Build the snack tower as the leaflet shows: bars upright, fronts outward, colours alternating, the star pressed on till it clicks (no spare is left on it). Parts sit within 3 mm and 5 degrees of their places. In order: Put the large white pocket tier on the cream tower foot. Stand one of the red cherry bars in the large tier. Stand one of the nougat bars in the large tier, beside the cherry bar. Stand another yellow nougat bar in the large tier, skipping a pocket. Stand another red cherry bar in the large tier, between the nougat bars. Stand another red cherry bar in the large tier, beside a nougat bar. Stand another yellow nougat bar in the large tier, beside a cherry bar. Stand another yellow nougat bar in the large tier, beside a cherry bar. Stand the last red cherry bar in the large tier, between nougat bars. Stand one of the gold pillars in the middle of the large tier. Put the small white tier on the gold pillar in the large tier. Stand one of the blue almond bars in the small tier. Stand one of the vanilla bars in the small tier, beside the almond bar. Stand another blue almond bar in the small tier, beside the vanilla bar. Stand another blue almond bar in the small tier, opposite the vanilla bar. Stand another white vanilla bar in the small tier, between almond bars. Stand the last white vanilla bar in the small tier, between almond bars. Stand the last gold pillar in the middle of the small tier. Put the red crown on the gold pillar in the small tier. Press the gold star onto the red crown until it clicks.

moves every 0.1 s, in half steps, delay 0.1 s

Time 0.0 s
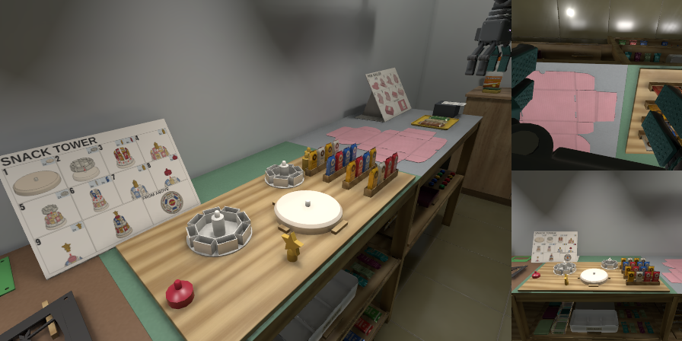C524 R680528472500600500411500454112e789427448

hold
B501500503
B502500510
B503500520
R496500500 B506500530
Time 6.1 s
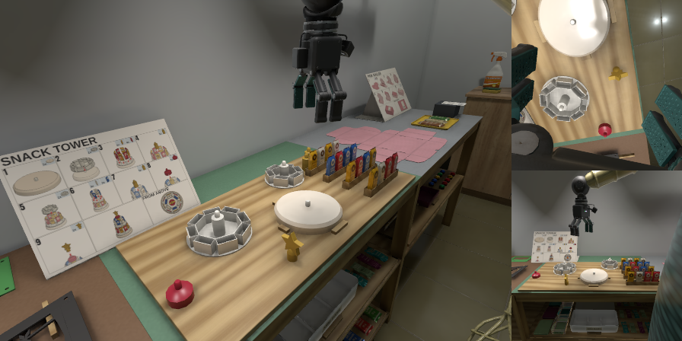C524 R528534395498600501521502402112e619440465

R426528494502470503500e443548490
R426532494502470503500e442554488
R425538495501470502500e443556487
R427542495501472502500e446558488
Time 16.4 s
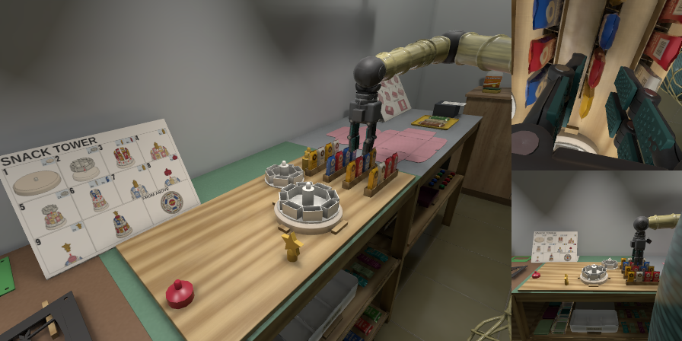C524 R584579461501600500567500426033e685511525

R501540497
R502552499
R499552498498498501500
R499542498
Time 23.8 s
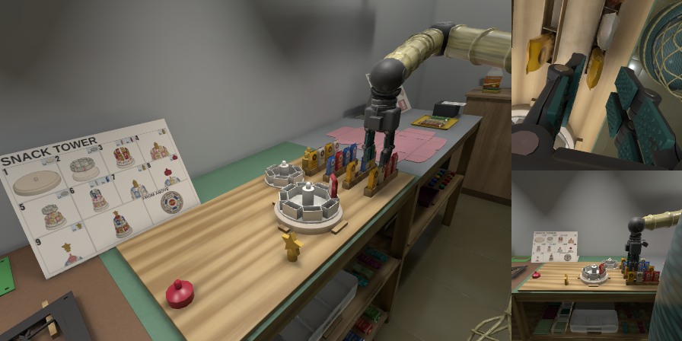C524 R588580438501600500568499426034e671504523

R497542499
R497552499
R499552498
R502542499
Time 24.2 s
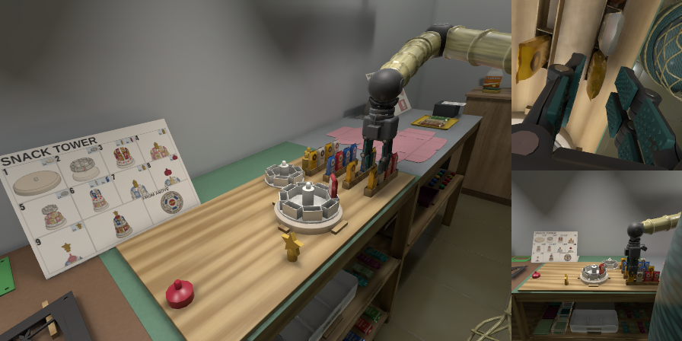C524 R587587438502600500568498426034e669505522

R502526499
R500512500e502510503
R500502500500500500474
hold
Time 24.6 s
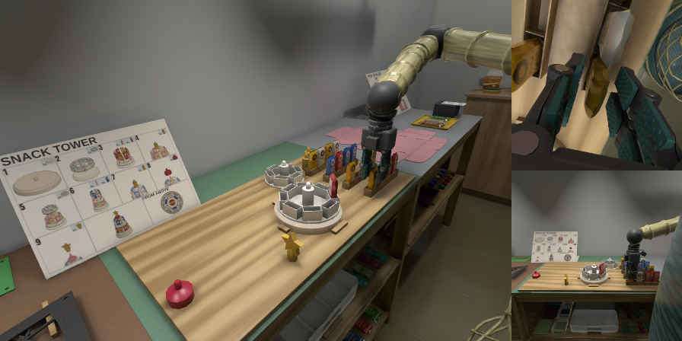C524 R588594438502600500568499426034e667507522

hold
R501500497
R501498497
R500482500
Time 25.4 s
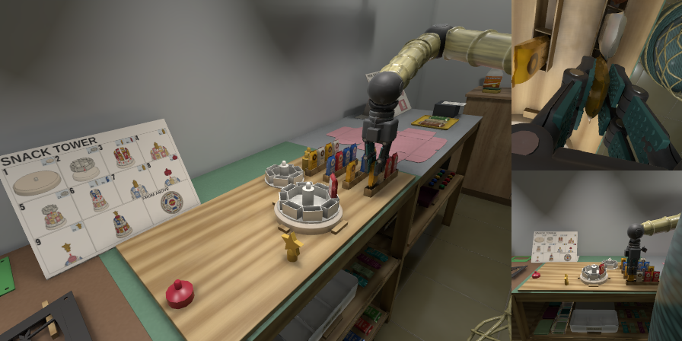C524 R587585439501600499568499426015e670505522

R480390480e482460491
R452412460e440442478
R424438440502502499500e401432463
R407468425
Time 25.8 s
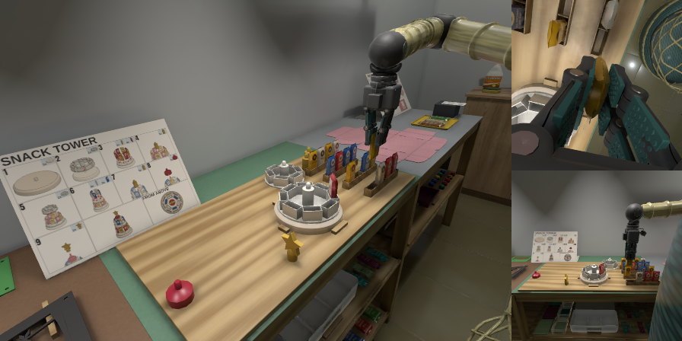C524 R582562434501600499568499427015e665495520

R404490420
R405500421e383460439
R405500422e391472438
R410502425e401480438
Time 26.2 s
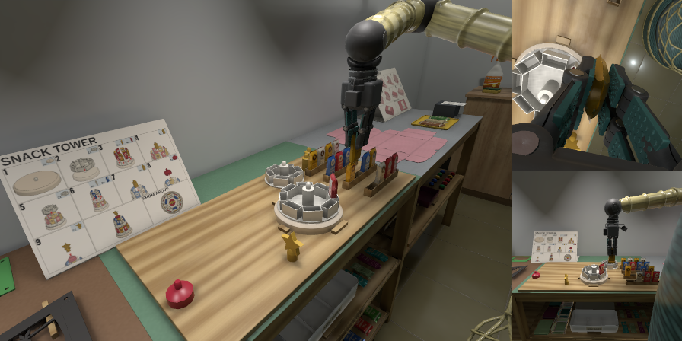C524 R561558418502600501567499426015e638483507

R422506434
R449518455
R474526479
R491518494
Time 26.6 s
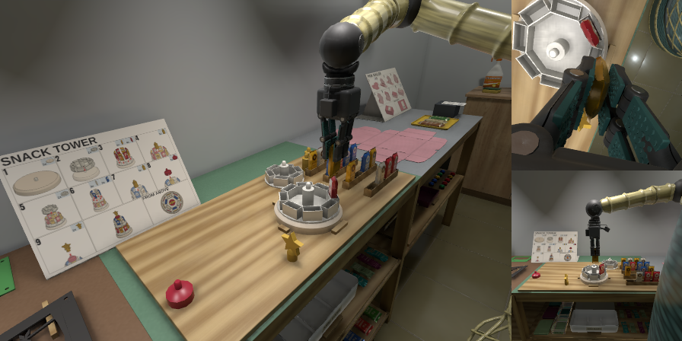C524 R545560404502600501567499426015e619479494

R497506499498500501500
hold
hold
R501500502
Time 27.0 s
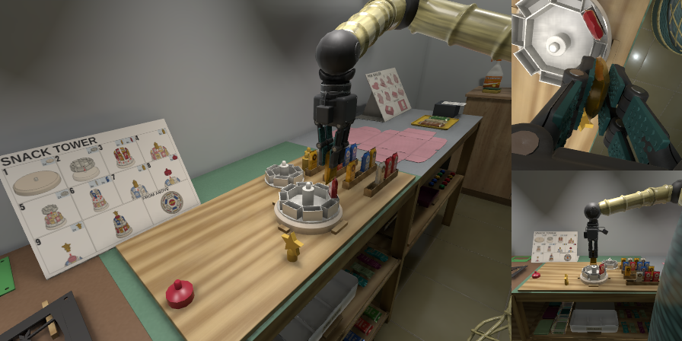C524 R543562403502600500567499426015e617480493

hold
R501500502
R501498502
R501498502
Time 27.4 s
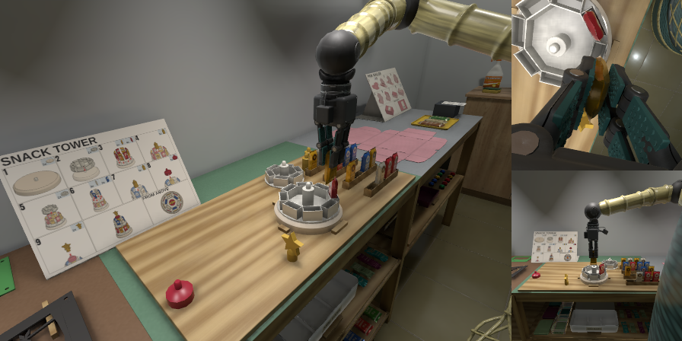C524 R544562403502600500567499426015e617480494

hold
hold
hold
R502516496
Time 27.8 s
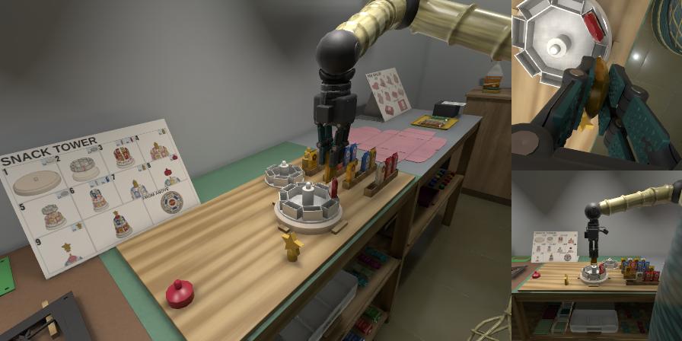C524 R544562404502600500567499426015e618480494

R503536493e492518503
R501554494e488528503
R499564498498500501500e487530502
R500558500e488526501
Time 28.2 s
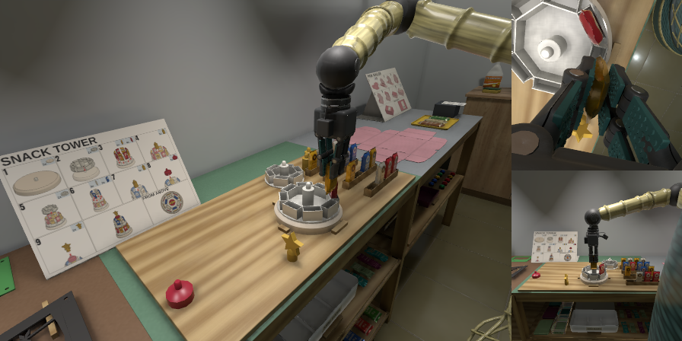C524 R544571403502600500567499426015e616483494

R502548499e491520501
R502540499e492516498
R502536499e492516498
R500528500e494512499
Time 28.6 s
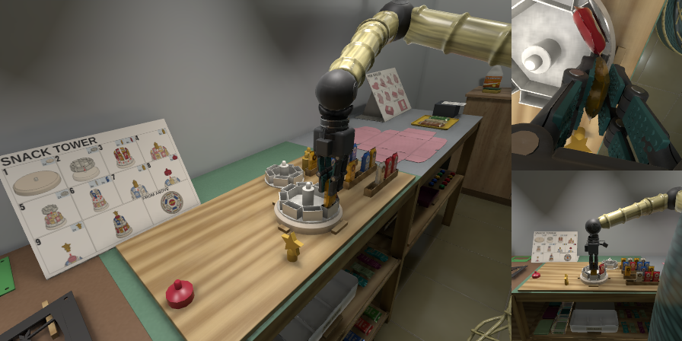C524 R544582403501600499567499426015e613488494

R500518500e493512497
R502510499e497506499
Re499500498
hold
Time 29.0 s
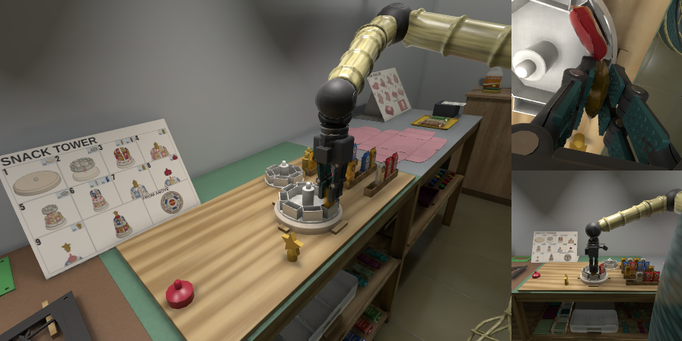C524 R544586403501600499567499426015e612490494

hold
R499500498500500500511
hold
hold
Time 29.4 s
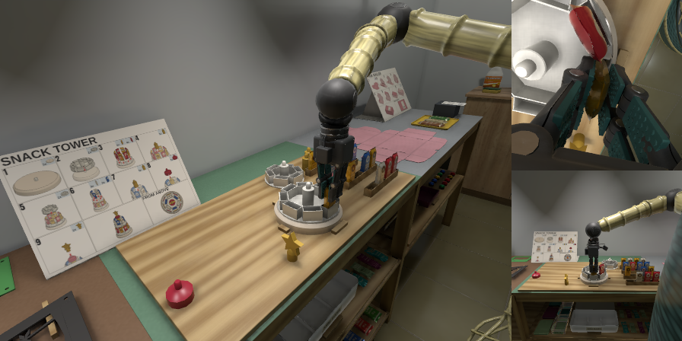C524 R544586403501600500567499426019e612490493

hold
R500496500
R500484500
R502468499
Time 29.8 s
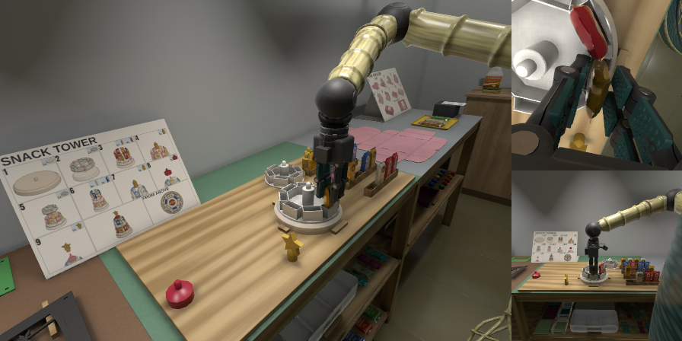C524 R544585403501600499567499426026e612490493

R502446499e511482502
R502432503500500500508e519476507
R512446518e530482516
R524468539e542496527
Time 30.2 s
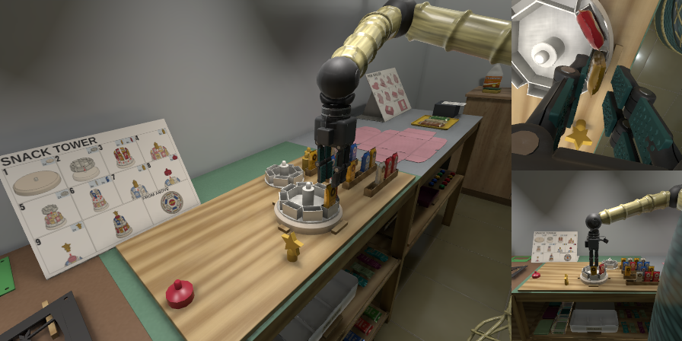C524 R545573404501600499567499426031e615486494

R540488564e563510545
R552498583e583518556
R557498589e595522560
R559498593502500499500e601528558
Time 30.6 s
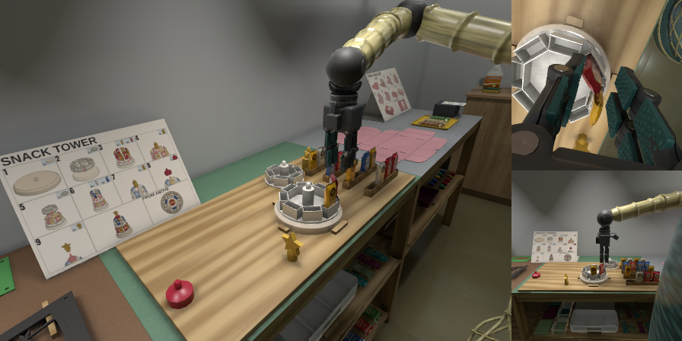C524 R554571419501600499567499426034e630487504

R560500597e606534555
R561504596e610538550
R559520593e605546543
R552538583e589552532
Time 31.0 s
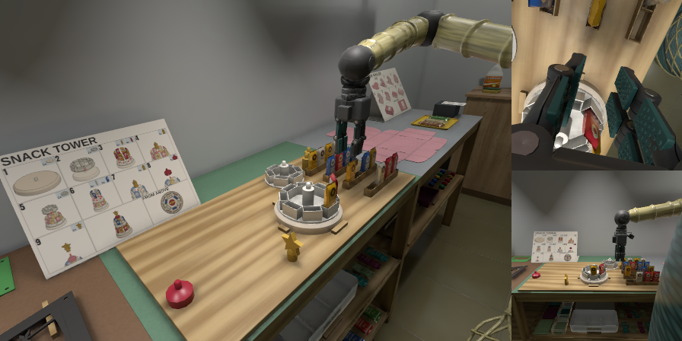C524 R567571440501600499567499426034e654494517

R537542559
R524536537
R511520517
R502506503
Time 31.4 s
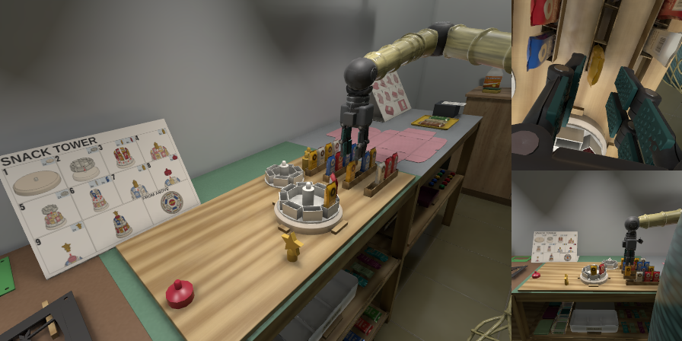C524 R575580452501600499567499426034e669504522

hold
hold
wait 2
R499498496
R497498492
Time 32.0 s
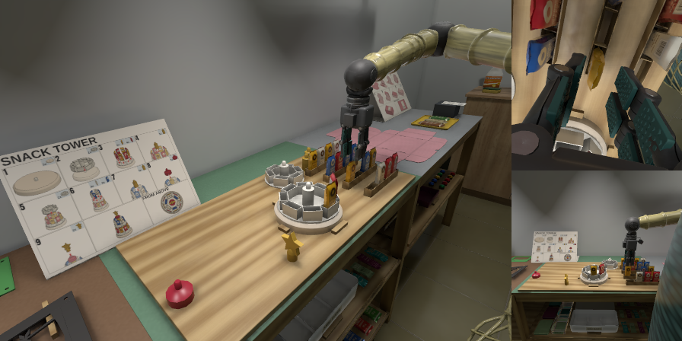C524 R575580452501600500567499426034e670504522

hold
hold
R501498502
hold
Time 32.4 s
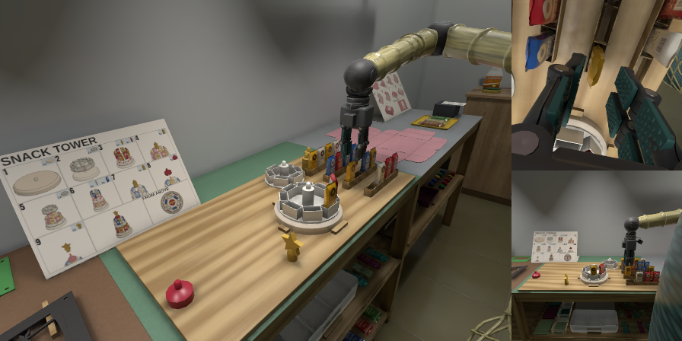C524 R575580451501600500567499426034e669503522

R500508500
R501528502
R499544503
R499552503
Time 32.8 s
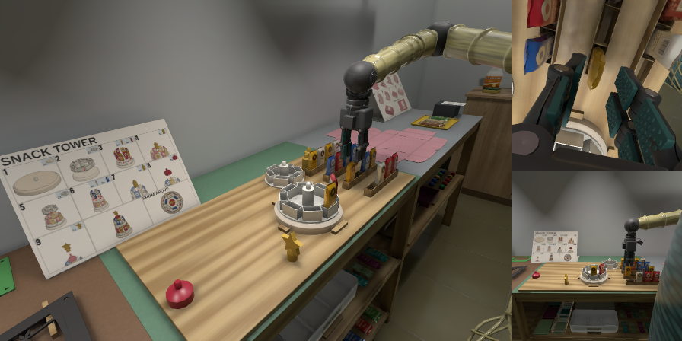C524 R575583452501600500567499426034e669504522

R500548500
R501536497
R501520497
hold
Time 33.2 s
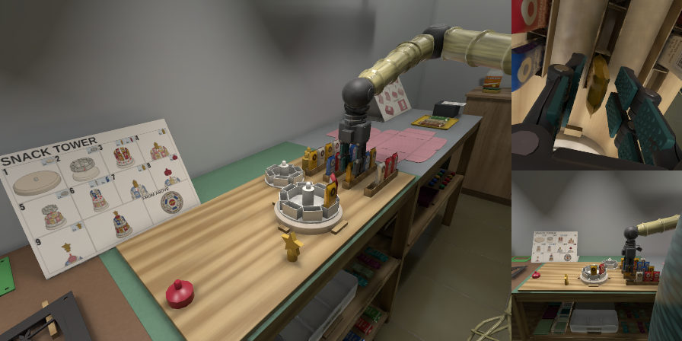C524 R575593452502600500567499426034e667506522

R500500500500500500474
hold
hold
hold
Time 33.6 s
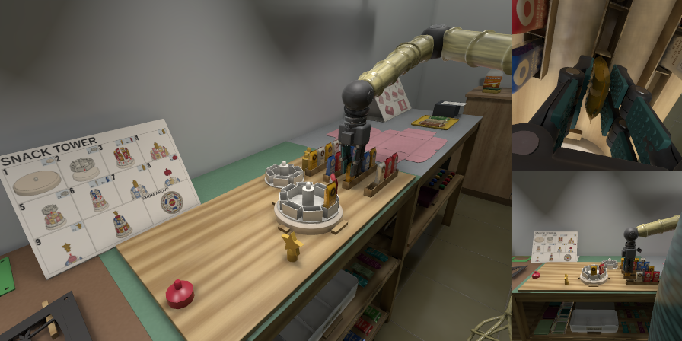C524 R575594452502600500567499426015e667506522

R502492499
R502478499e509506503
R497456495500502500500e506500501
R489430491500508500500e498480497
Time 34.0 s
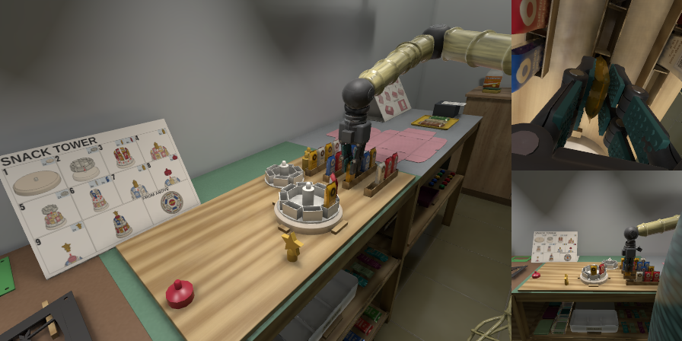C524 R575592452501600500567499426015e668506522

R475406476500520500500
R455398458502538499500
R434402440502554499500
R420416430500562500500e403432454
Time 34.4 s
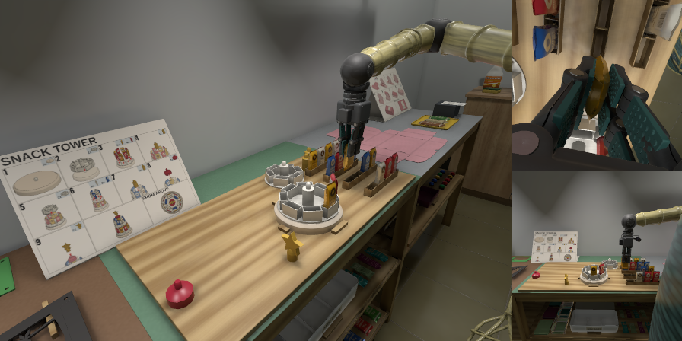C524 R569573447501600500554499416015e662498520

R415434427500568500500e398438448
R417462425500570500500e400446444
R417486425500568500500e403456440
R416496424499568503500e405462436
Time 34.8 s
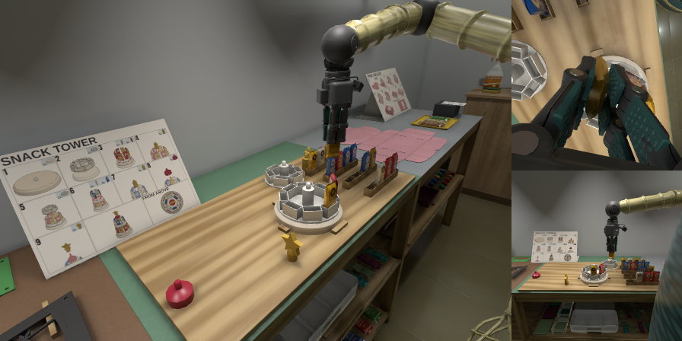C524 R551559432502600500506500400015e640484509

R416506424499570503500e407470432
R416520424501570502500e406478428
R421538428501566502500e409492428
R429562437499558503500e419506436
